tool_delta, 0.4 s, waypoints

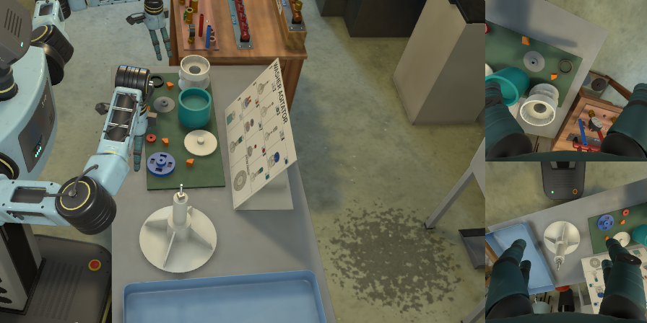R -135 1132 902, 0 100 0, 12 0 99, 112, tips 19 -66 131, 19 66 131, -19 66 131, -19 -66 131. L -145 1304 1489, -1 100 3, -47 -3 88, 112, tips 19 94 113, 19 -92 115, -19 -92 115, -19 92 115. Base. Camera 1516, 9 79 61, 99 -12 0

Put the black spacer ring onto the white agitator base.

R500500500500500500500 L508505518503501510500t500500500i500498498m500498498r500502498 B500500500
